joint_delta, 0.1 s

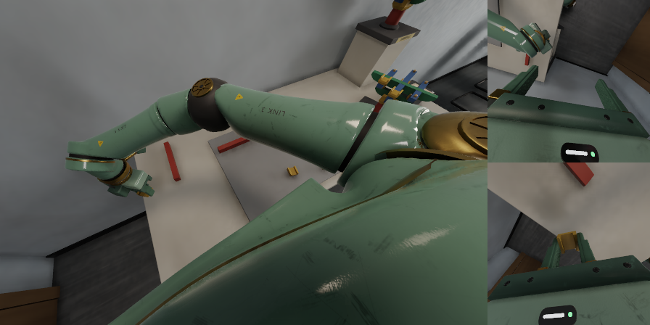R joints 86 -16 -109 55 -114 85 92, 459 117 75, 1 -1 -100, -70 -71 0, 31. L joints 140 42 -114 90 162 -120 85, 471 250 440, 0 0 -100, 0 100 0, 110. Torso joints 354. Base. Head -34 59. Camera 117 -38 575, 43 -29 -85, -57 -82 0

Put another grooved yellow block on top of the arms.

R503501501501502503498490
